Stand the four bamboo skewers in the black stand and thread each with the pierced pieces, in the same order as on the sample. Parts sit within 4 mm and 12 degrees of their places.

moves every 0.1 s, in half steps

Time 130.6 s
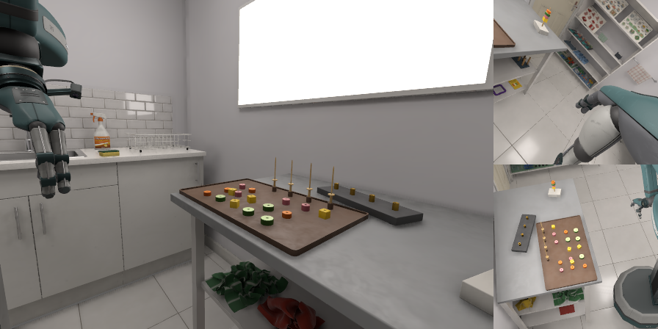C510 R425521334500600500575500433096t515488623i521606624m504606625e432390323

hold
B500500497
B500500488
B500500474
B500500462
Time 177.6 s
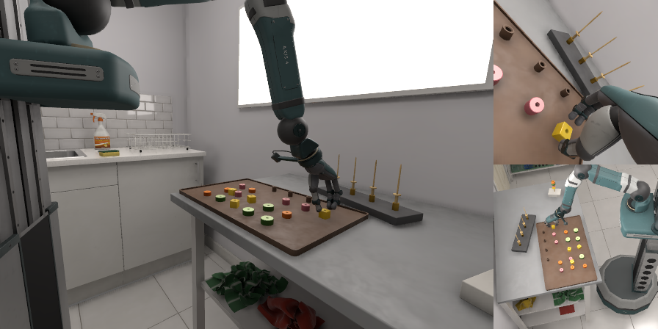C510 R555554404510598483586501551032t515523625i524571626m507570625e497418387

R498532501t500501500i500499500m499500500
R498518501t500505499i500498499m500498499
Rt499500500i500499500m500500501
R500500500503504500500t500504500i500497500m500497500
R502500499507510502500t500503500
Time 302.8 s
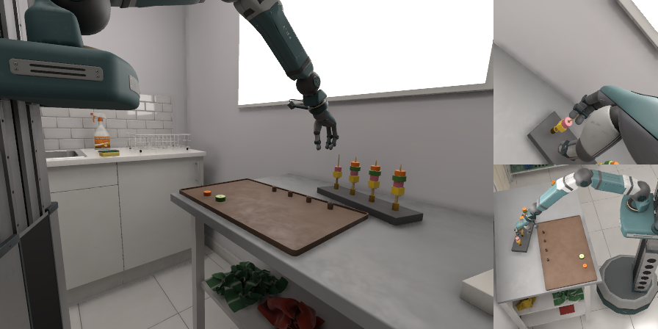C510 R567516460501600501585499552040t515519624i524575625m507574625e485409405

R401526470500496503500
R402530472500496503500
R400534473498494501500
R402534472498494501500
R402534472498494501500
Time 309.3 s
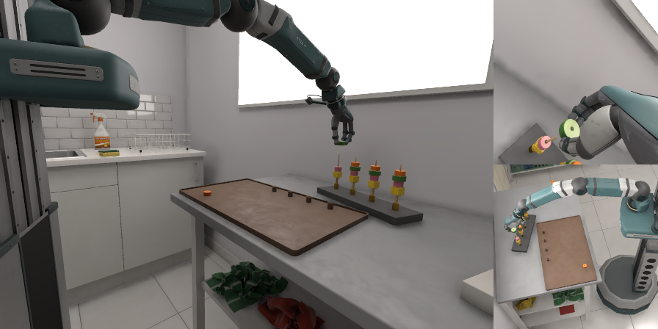C510 R587511465500600500587500550028t515525624i523568625m506568625e492428406

R498514501500500500500
R497530500
R497536500
R500532500
R500526500
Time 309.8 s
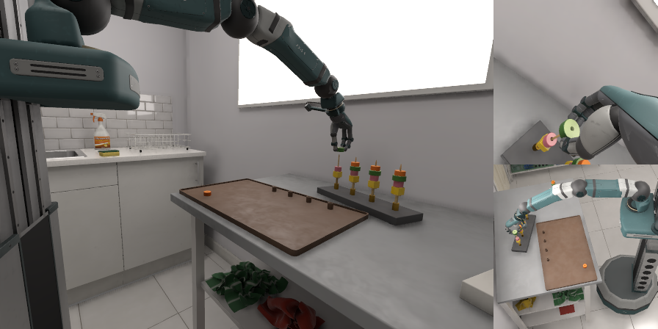C510 R587518465500600500587500550028t515525624i523568625m506568625e492432407

R500522500
R500532500
R500544500
R500546500
R500540500t500503500i500498500m500499500
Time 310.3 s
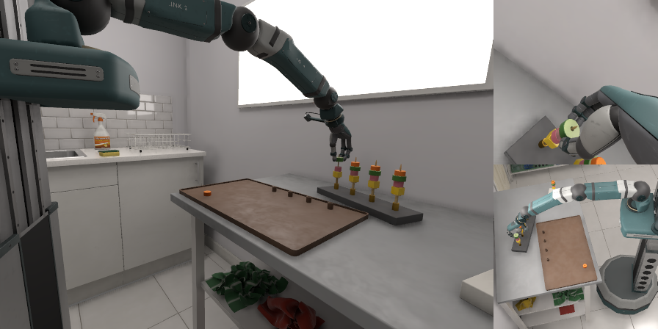C510 R587528465500600500587500550028t515525624i523568625m506568625e493440407

R500526500t500501500i500499500
Rt500499500i500501500m500501500
Rt500497500i500503500m500503500
R500500500t500496500i500505500m500505500
hold
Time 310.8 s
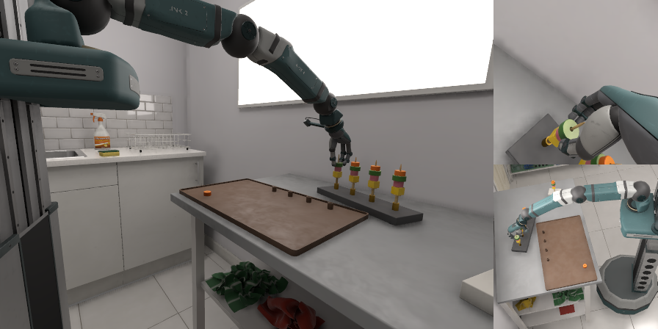C510 R587531465500600500587500550034t515522625i524571625m507571625e493443407

Ri500502500m500503500
R499498498
R499484498
R500466500
R500446500
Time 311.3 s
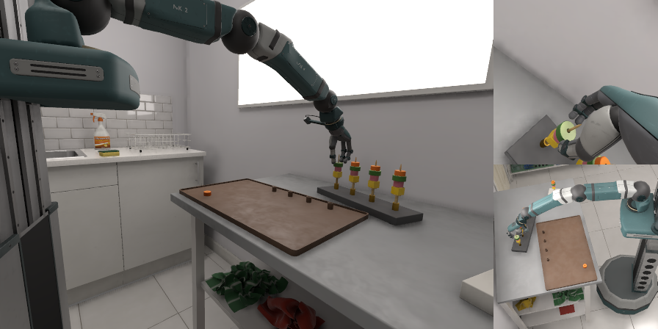C510 R587527465500600500587500550039t515520625i524573625m507573625e493440407

R494436499t500502500
R476442496500498500500t500506499i500498499m500498499
R454458494t500503500i500497500m500497500
R427480490500496500500t500504499i500498500m500498500
R406496486498494501500t500505499i500498500m500498500
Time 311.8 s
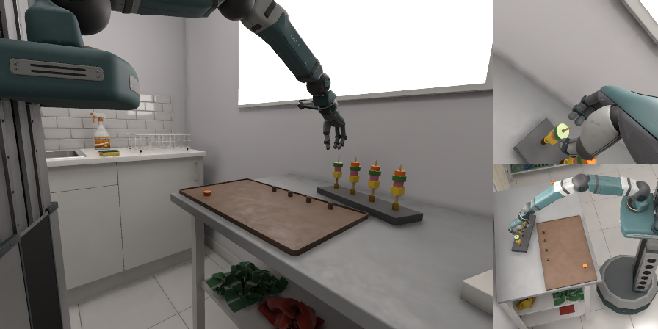C510 R577515464501600501586499551032t515524624i524571625m507571625e489418407

R396508484498494501500t500499500i500499500m500499500
R392518485498492501500i500500501
R392524485498492501500i500501500
R395528485500492503500m500501500
R396530487500492503500
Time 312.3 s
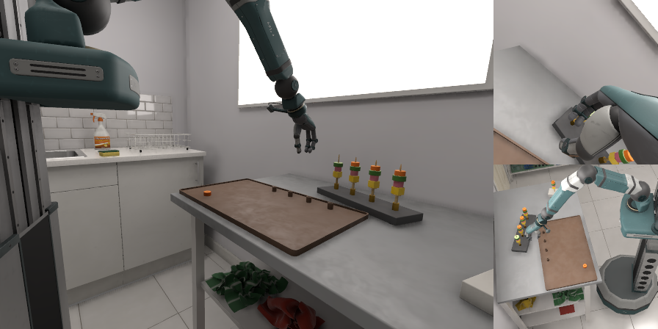C510 R549520460501600500582499557032t515523624i524571625m507570625e480401407

R396532487498490501500
R396534487498490501500
R396534487500490503500
R397534488500490503500
R396536487498488501500
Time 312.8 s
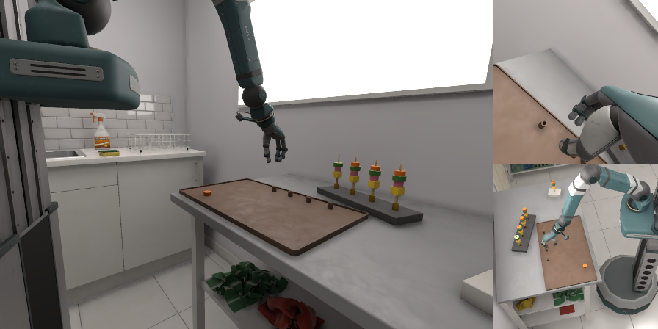C510 R521529456500600500576500565033t515523624i524571625m507571625e473396410

R396536487500486500500
R395536488500486500500
R395536488500486503500
R397536488500486503500
R397536488500484500500
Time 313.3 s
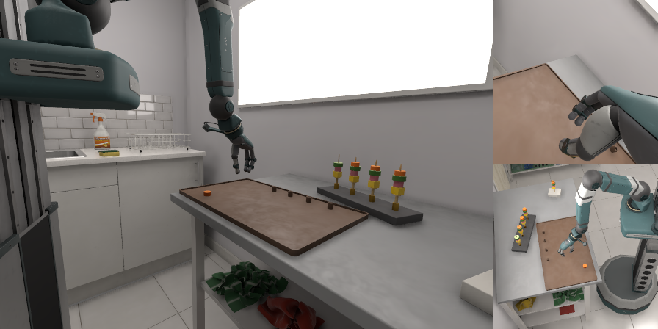C510 R494538452500600500567500574033t515523624i524571625m507571625e468399418

R396538487500482500500
R400534489500482500500
R409530490500482500500
R431522492500486500500
R452514495498490501500
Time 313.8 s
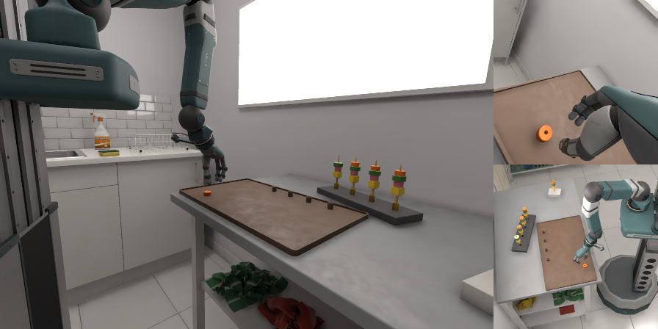C510 R470547449501600500554499584033t515523624i524571625m507571625e461406429

R475508498
R490502500
hold
hold
R495510507500498500500
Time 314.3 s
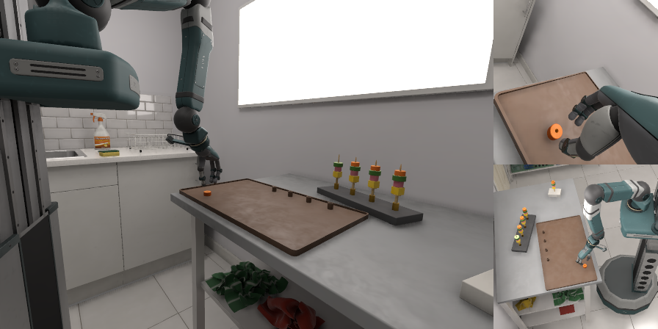C510 R466547448500600500553500585033t515523624i524571625m507571625e460407430

R492520512500496500500
R493532511
R495540507t500504500i500496500m500496500
R497536503
R498526501t500504500i500496500m500496500
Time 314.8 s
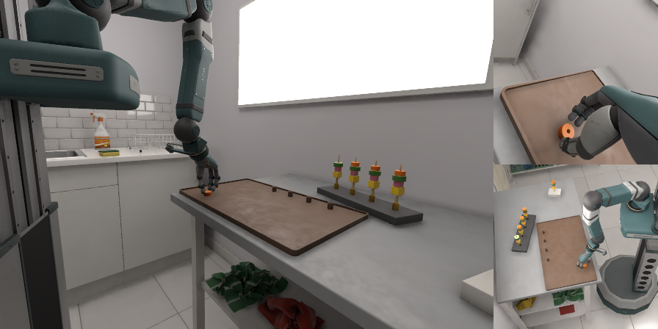C510 R465556451499600500551501586028t515526624i524568625m507568625e460415434

R500516500502500499500t500504500i500496500m500495500
R500506500i500496500
Rt500503500i500496500m500495500
Rt500501500i500501500m500499500
Rt500505499i500499500m500499499
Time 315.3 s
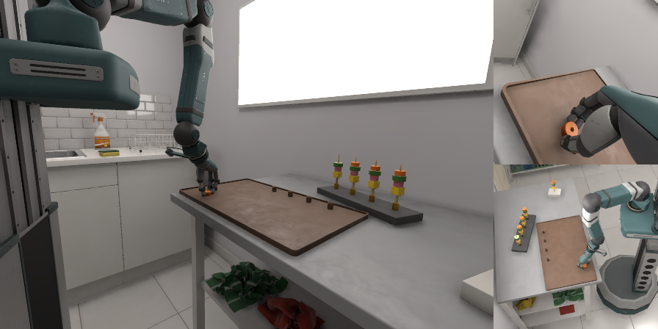C510 R465558451500600500551500586022t515528625i524565625m507564626e460418435

Rt500507498i500499499m500498499
R500498500t500507498i500497499m500497499
R500488500m500496499
R506478501i499497500
R523472502500504500500
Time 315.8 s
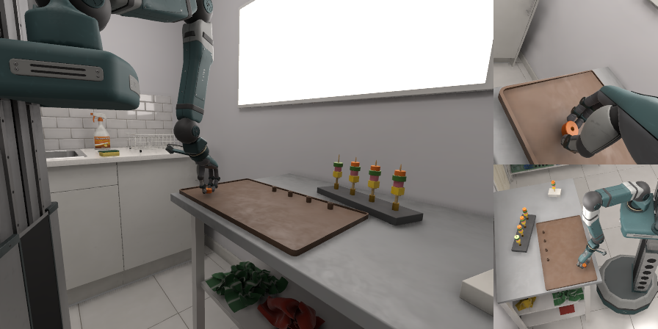C510 R466555451500600500551500586020t515529624i524565625m507565625e460415434

R542468504500510500500
R567460509500514500500
R587454511500518500500
R599452510500520500500
R603452509500518500500
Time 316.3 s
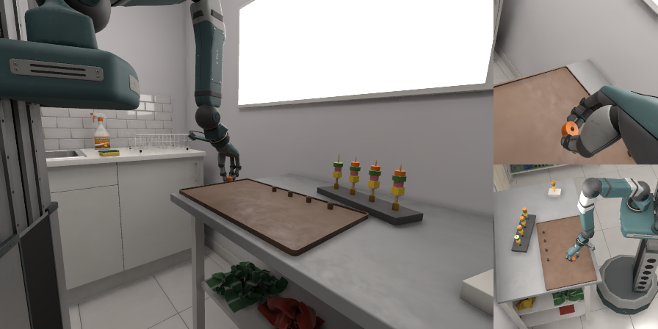C510 R486543454500600500564500577020t515529624i523565626m507564625e466404424

R605452512500518500500
R607454511500516500500
R606456509499514498500
R606456509500514500500
R607458511500514500500
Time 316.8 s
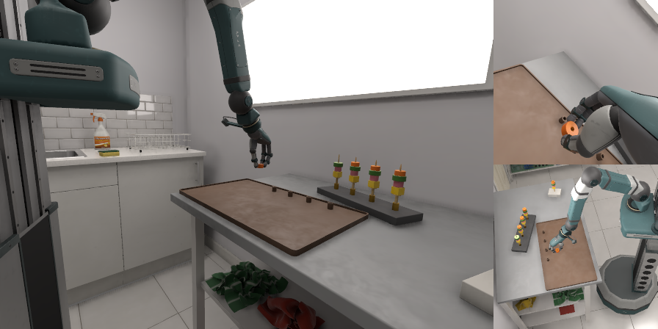C510 R514531457499600500574500567020t515529624i523565626m507564625e471397413

R607458511500512500500
R609460509499512498500
R607462511502512499500
R607464511502510499500
R609464509499510498500
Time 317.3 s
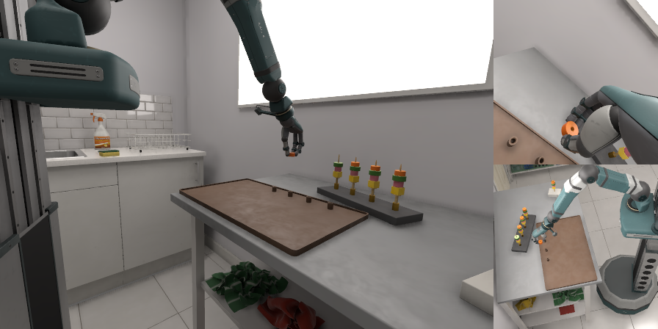C510 R543521460499600500581501559020t515529624i523565626m507564625e477399408

R610466511500508500500
R610468511502508499500
R608472512502508499500
R608474512502508499500
R607480511500508497500
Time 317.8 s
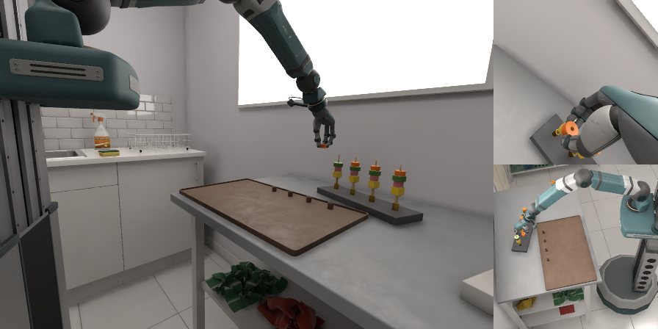C510 R572513464499600500585501552020t515529624i523565626m507564625e486411407

R596488509500506497500
R573494507
R551498505502504499500
R525500502502502499500
hold
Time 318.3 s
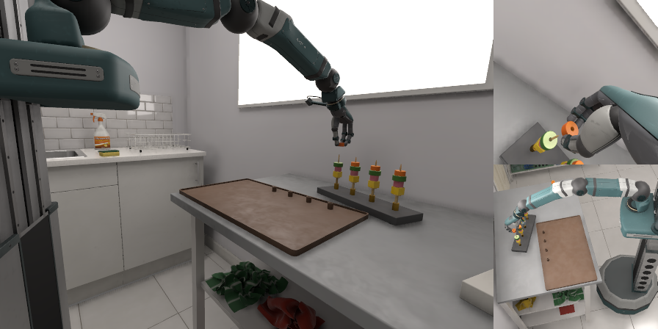C510 R587512465499600500587501550020t515529624i523565626m507564625e492429407

hold
hold
R498512501
R497526503
R497530503
